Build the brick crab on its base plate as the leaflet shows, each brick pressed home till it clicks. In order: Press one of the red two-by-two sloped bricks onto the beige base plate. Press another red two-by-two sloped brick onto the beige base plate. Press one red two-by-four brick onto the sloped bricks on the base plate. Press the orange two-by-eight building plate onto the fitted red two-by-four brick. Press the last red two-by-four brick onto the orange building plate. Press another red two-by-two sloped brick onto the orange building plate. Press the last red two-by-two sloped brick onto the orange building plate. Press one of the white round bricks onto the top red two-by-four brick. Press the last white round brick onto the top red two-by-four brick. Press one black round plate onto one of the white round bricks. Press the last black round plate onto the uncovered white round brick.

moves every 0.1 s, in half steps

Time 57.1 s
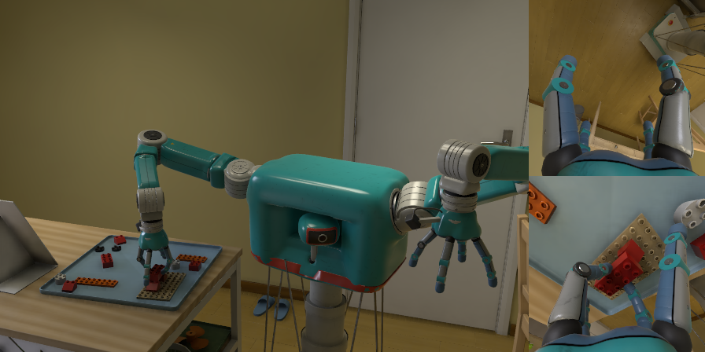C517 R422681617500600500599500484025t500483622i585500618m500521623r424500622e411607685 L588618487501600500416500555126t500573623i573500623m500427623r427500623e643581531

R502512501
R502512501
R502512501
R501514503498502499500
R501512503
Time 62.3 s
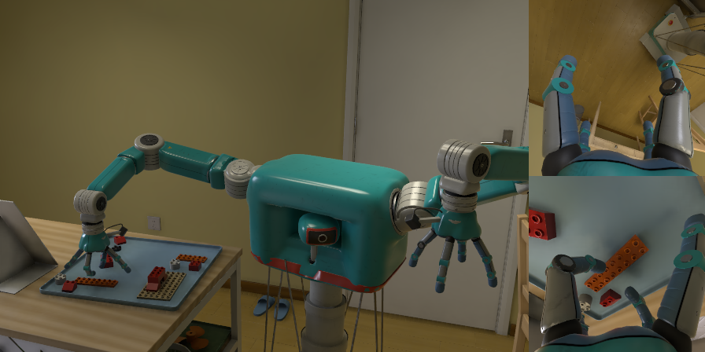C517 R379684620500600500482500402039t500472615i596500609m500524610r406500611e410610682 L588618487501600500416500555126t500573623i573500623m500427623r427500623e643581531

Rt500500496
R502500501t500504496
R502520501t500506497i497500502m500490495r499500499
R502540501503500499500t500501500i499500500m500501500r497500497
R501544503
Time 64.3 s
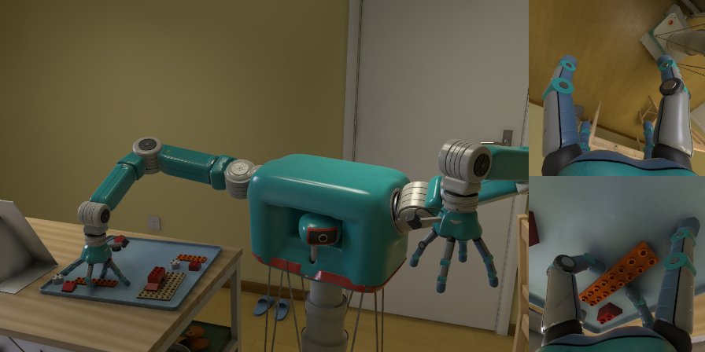C517 R378692621495600501482500402042t500472611i592500612m500527611r399500604e409613681 L589618487500600500416500555126t500573623i573500623m500427623r427500623e643581531

Ri502500498r513500511
Ri502500498r514500511
Rr515500512
Rt500505500i505500495m500496500r511500510
Rt500509500m500491500r506500506
Rt500503499i505500496m500495498
R501510503t500505497i502500498m500491495r506500506
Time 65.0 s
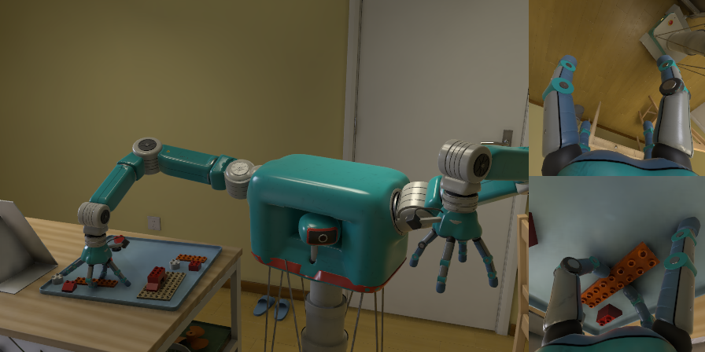C517 R379693620496600501482500402030t500478610i593500612m500521610r397500601e409613681 L589618487500600500416500555126t500573623i573500623m500427623r427500623e643581531

Rt500508495i498500501m500486492
Rt500509496i495500504m500487493
Ri495500504
Rt500509496i495500504
Ri495500504m500487493
R501504503t500509495i495500504
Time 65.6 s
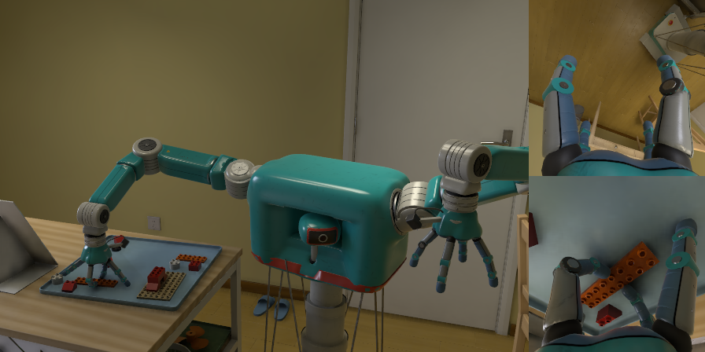C517 R379693621497600501483500402027t500480610i590500614m500520610r396500601e409613681 L589618487500600500416500555126t500573623i573500623m500427623r427500623e643581531

R502496501i494500504
R513480501499508493500
R531464499498520495500
R547456494499544497500i497500502r505500505
R558460491501566498500i496500502r505500504
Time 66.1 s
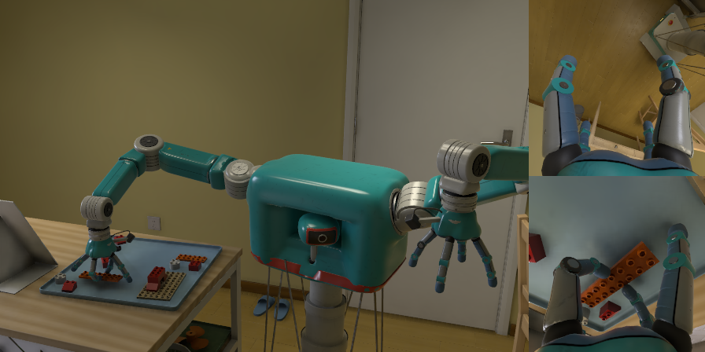C517 R385687620500600501466500406027t500480610i584500618m500520610r403500608e410610683 L588618487501600500416500555126t500573623i573500623m500427623r427500623e643581531

R563466490501576498500m500487492r505500504
R565470491501576498500i498500501r505500504
R567472492501576498500i497500501r505500504
R567474492502576501500i497500501r505500504
R569478491502578501500r505500504
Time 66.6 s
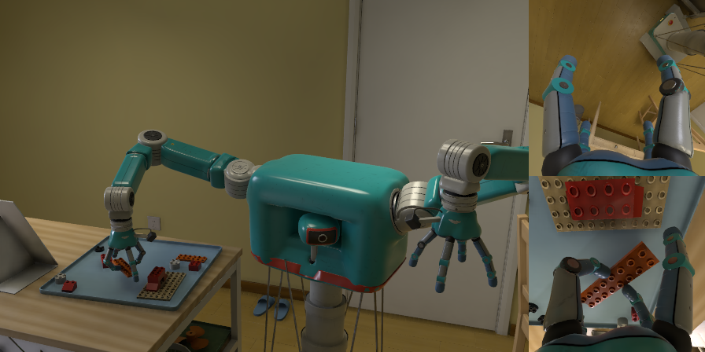C517 R402679617500600501413501451027t500480610i579500620m500520610r410500614e412607685 L588618487501600500416500555126t500573623i573500623m500427623r427500623e643581531

R569480491501578498500i497500501r506500504
R569484491501576498500
R567490492500572500500i498500501r506500504
R552504493500550500500r506500503
R537514496500526500500
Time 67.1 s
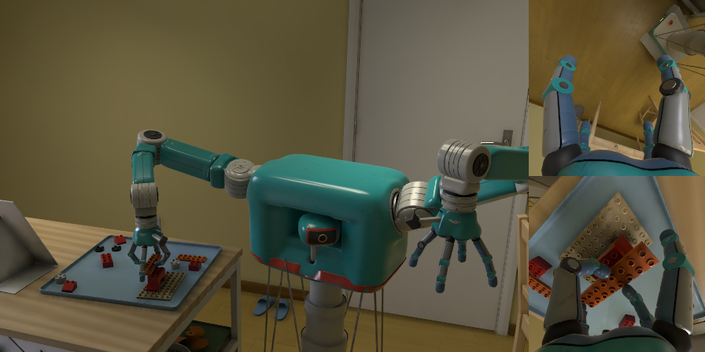C517 R420677614500600501401500512027t500480611i576500622m500520610r418500619e411607683 L588618487501600500416500555126t500573623i573500623m500427623r427500623e643581531

R519512499501510498500
Rr504500502
R502498501
hold
R500498500i507500497r494500496
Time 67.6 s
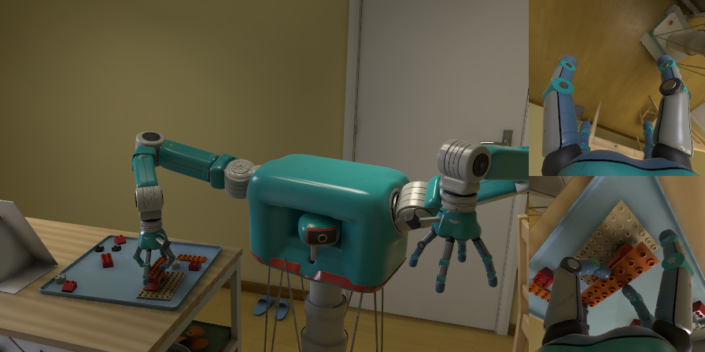C517 R422679614501600502401501517027t500480611i575500622m500520610r421500620e410608682 L588618487501600500416500555126t500573623i573500623m500427623r427500623e643581531

Ri509500495r491500495
Ri509500495r491500495
Ri509500494r491500494
Ri509500494r494500495
Ri509500494
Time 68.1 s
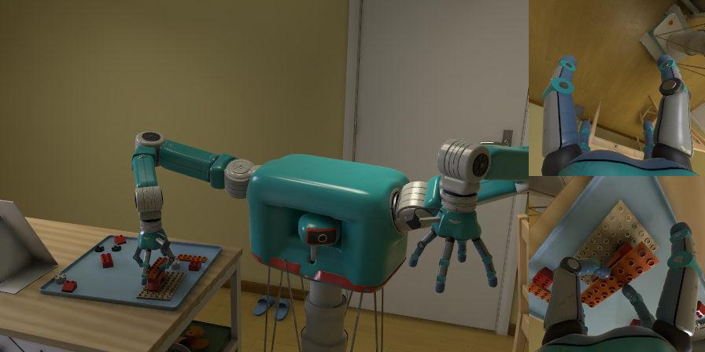C517 R422679614501600501401501517027t500480611i587500615m500520610r410500614e410608682 L588618487501600500416500555126t500573623i573500623m500427623r427500623e643581531

Ri508500494r494500495
Ri506500495r493500494
hold
hold
R501500503499500502500
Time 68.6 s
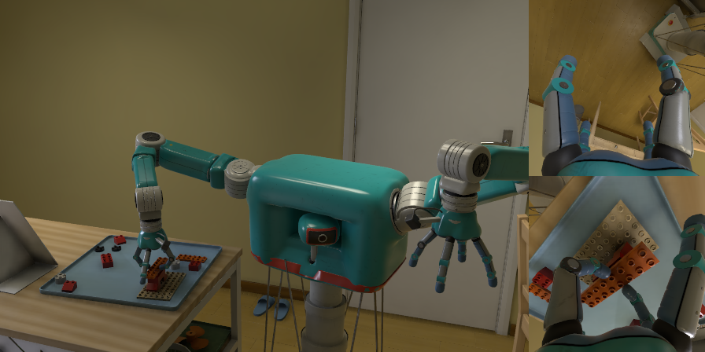C517 R422679614501600501401501517027t500480611i596500609m500520610r403500607e410608682 L588618487501600500416500555126t500573623i573500623m500427623r427500623e643581531

R500502504498500503500
R500502504
hold
hold
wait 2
R502500501i502500498
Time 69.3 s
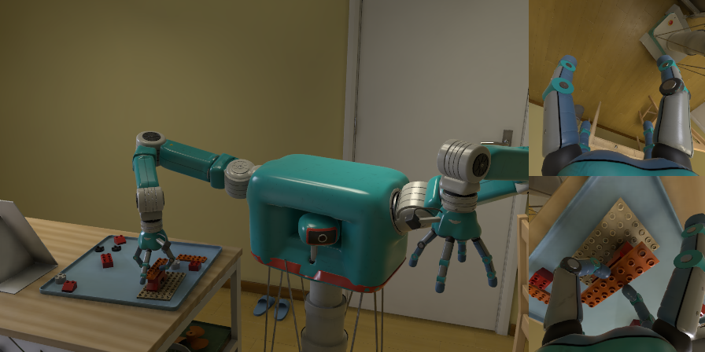C517 R422680615500600501401500517027t500480611i596500608m500520610r402500607e411608683 L588618487501600500416500555126t500573623i573500623m500427623r427500623e643581531

R502506501502500501500
R502512501
R499512502
R499514502
R499518502
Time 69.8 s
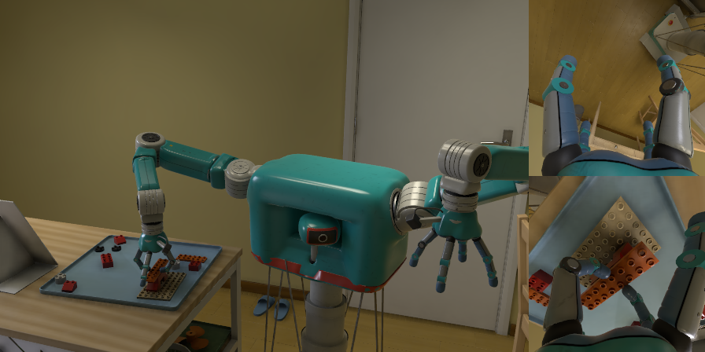C517 R422681615499600501401499517027t500479610i598500607m500520609r402500607e410609682 L589618487500600500416500555126t500573623i573500623m500427623r427500623e643581531

R500520504
R500522504
R500522504
hold
hold
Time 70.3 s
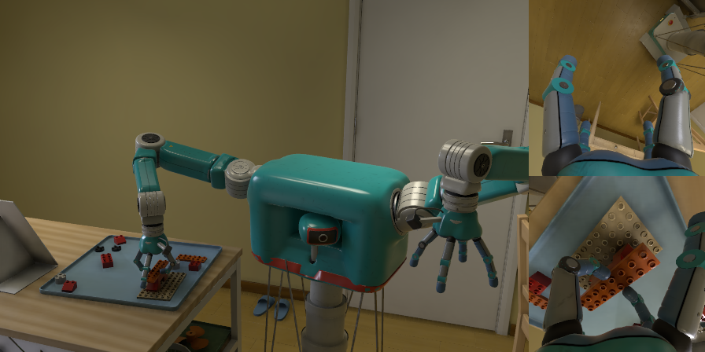C517 R422683615499600501401499517028t500480608i598500607m500521607r402500607e410609682 L589618487500600500416500555126t500573623i573500623m500427623r427500623e643581531

R499498502t500505499m500492498
R498498503t500500501m500499500
R498500503t500498499m500501499
R500498504t500497499m500503499
R501492503t500496500m500504500
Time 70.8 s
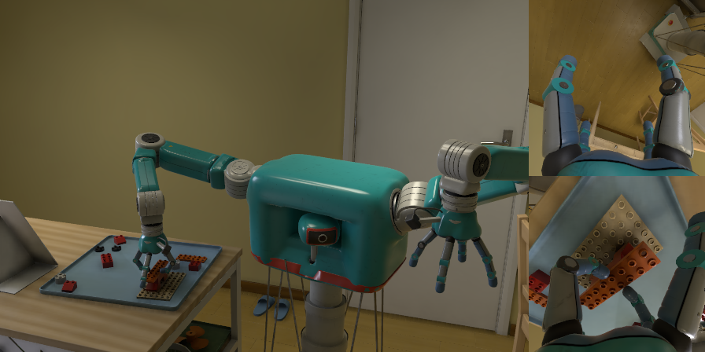C517 R422682615499600502401499517031t500477608i598500607m500521608r402500607e410609682 L588618487500600500416500555126t500573623i573500623m500427623r427500623e643581531

R499480502t500496501i500500501m500504501r500500501
R491462508500498500500t500497502i499500501m500504502r501500501
R477450521500496500500t500497502m500504503
R454462541500488500500
R435482555498478499500i499500501
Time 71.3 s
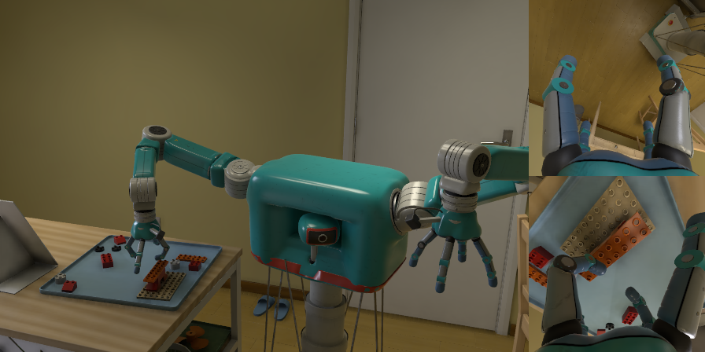C517 R414674621499600501401499510040t500473610i597500608m500527611r406500610e414604689 L588618487500600500416500555126t500573623i573500623m500427623r427500623e643581531

R425500563498474499500r498500498
R423508567500474500500r498500498
R423510567500474500500m500501500
R423512567500474500500
R426512566500472500500r498500498
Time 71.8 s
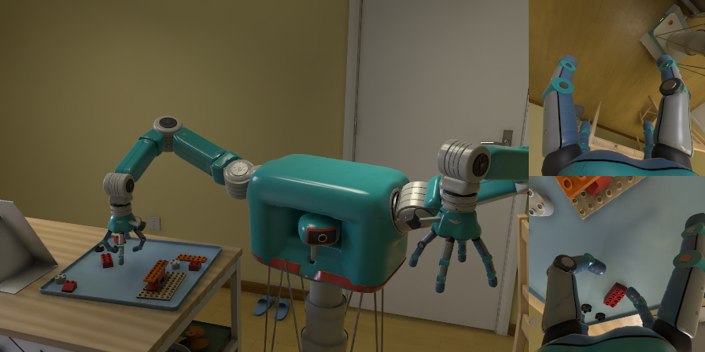C517 R394676639500600501401500486042t500473611i596500608m500527611r407500611e422599700 L588618487501600500416500555126t500573623i573500623m500427623r427500623e643581531

R427512564498472499500
R429512561498476499500r498500498
R436510556500478500500r498500498
R453512542500482500500r498500498
R468512528499488502500r498500498
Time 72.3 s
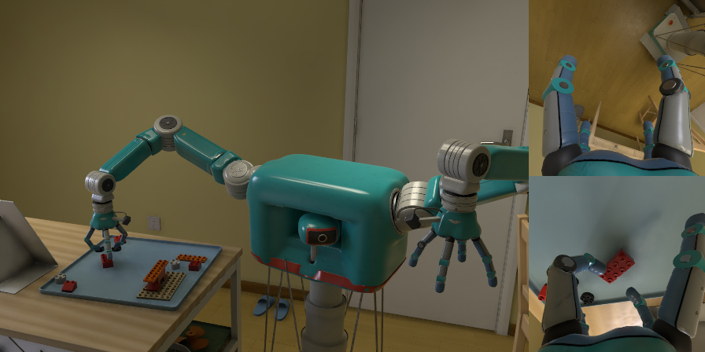C517 R377680653501600500406501466042t500473611i596500608m500528611r408500613e423599701 L588618487500600500416500555126t500573623i573500623m500427623r427500623e643581531

R485508514r496500496
hold
hold
Rr495500496
hold
hold
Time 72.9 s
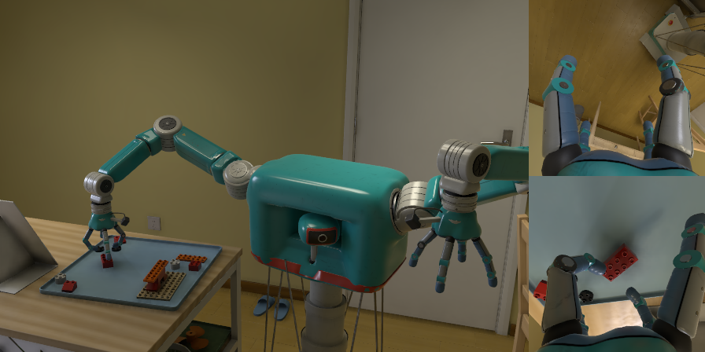C517 R376681654501600500406501465042t500473611i596500608m500528611r406500611e423599701 L588618487501600500416500555126t500573623i573500623m500427623r427500623e643581531

R502518501
R503536499
R503540499502500501500
R502534501
R502518501
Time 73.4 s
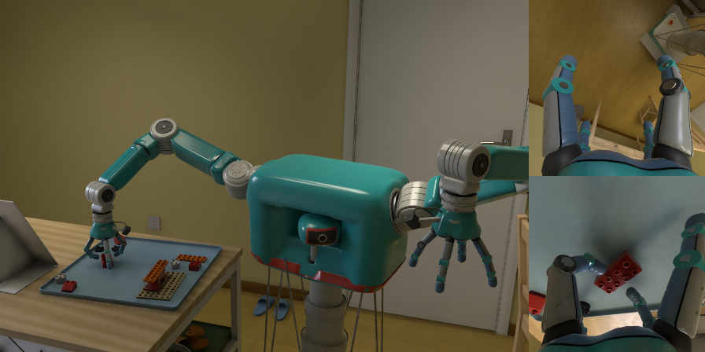C517 R376689654500600501406500465042t500473611i596500608m500528611r404500609e421601699 L588618487501600500416500555126t500573623i573500623m500427623r427500623e643581531

hold
hold
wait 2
Rt500509500m500492500
Rt500502500m500498499
Rt500504498i498500502m500493497r501500501
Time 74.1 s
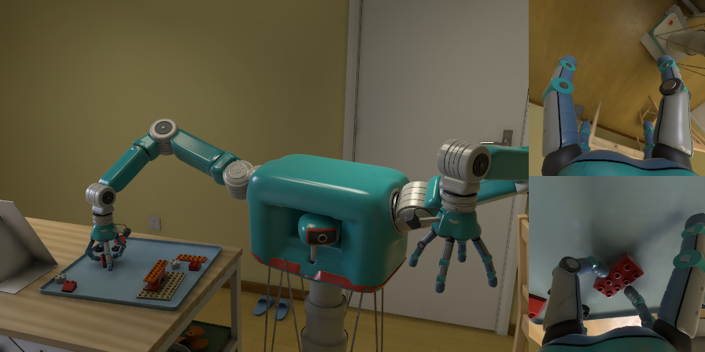C517 R377690654500600501406500465034t500477611i596500608m500524611r404500609e420602699 L588618487501600500416500555126t500573623i573500623m500427623r427500623e643581531

Rt500503500i500500501m500495500r500500499
Rt500503501m500496501
Rm500497502
Rt500499500m500500501
Rt500502498m500495497r498500498
R499496502i499500501r499500499
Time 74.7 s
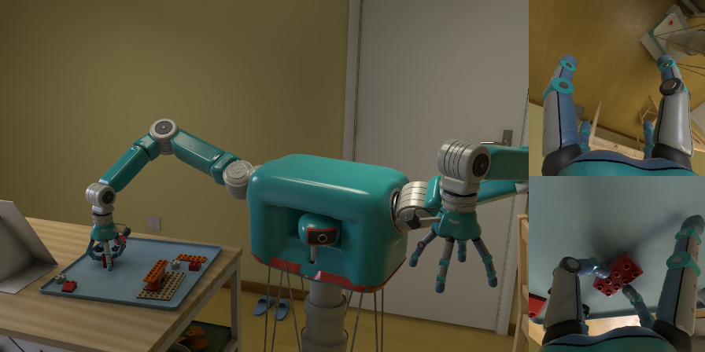C517 R376690654500600500406500465027t500479610i594500610m500520610r407500612e420602699 L588618487501600500416500555126t500573623i573500623m500427623r427500623e643581531

R500490500t500503499m500494498r499500500
R507478495500502500500i498500501m500495498
R520466486500504500500t500504499i498500502m500494498r501500500
R537458471500510500500t500505497i498500502m500493496r502500502
R556458454500518500500t500506497i495500504m500492496r505500504
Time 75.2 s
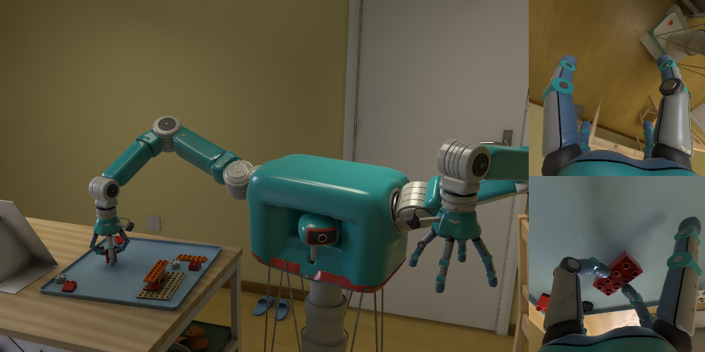C517 R382682649500600501405500470027t500479611i592500612m500519611r409500613e422600700 L588618487501600500416500555126t500573623i573500623m500427623r427500623e643581531

R570460445500524500500t500507496i497500503m500491495r505500504
R575464441500528500500m500490495r504500503
R576468439498528499500t500508496i499500500m500489494
R577472438499528497500t500508495i499500500m500488493r502500501
R577474438501528498500t500509495i497500502m500487492r502500501
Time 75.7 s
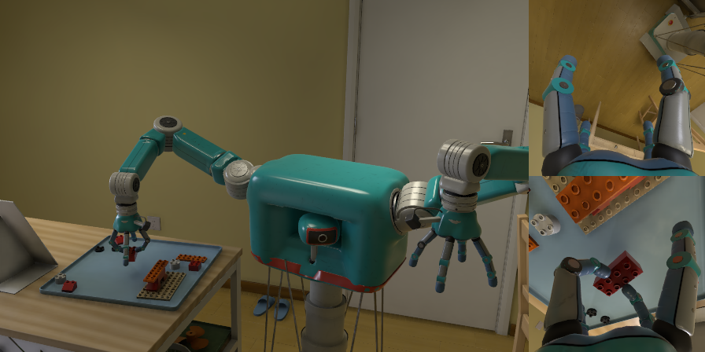C517 R403674633500600500400500495027t500480611i587500615m500519611r414500616e422599699 L588618487501600500416500555126t500573623i573500623m500427623r427500623e643581531

R578476439500526500500t500510494i494500504m500486491r503500502
R575482441498526499500m500485491r504500503
R573488445499526497500t500511493i494500503m500484490r505500503
R558500455501520498500i496500502r503500502e472516456
R537512471500510500500i497500502r500500499
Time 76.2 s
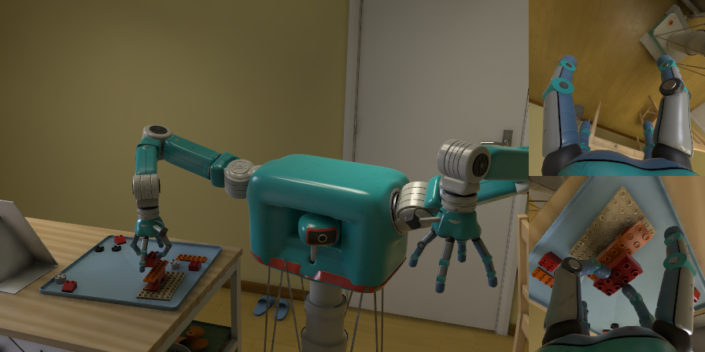C517 R420672618500600500401500516026t500480611i580500620m500520611r419500620e414604689 L588618487501600500416500555126t500573623i573500623m500427623r427500623e643581531

R522512485i496500502r501500500
R509506496
R503500499i498500501r504500502
Ri498500500r505500502
hold
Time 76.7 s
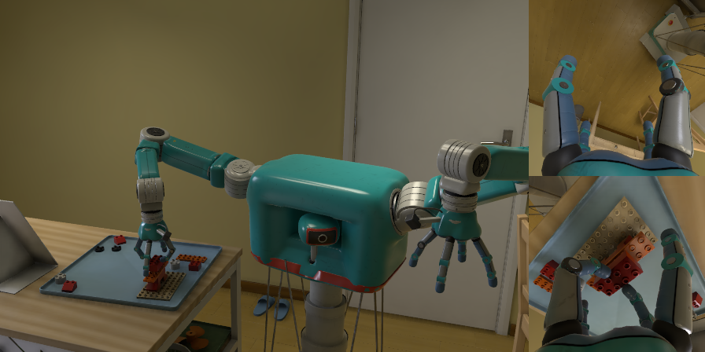C517 R422674617501600500401501517026t500480611i576500622m500520611r422500621e413605687 L588618487500600500416500555126t500573623i573500623m500427623r427500623e643581531

hold
R501502503
R501506503
hold
hold
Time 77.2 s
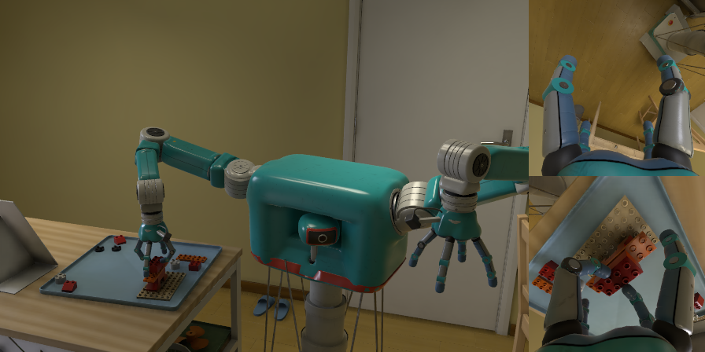C517 R422675617501600500401501517026t500480611i575500621m500520611r424500621e413605687 L588618487501600500416500555126t500573623i573500623m500427623r427500623e643581531

hold
R499498502
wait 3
R502500501t500514491m500480486
R502506501501500503500t500514490m500479485
R502510501t500515490i500500501m500478485
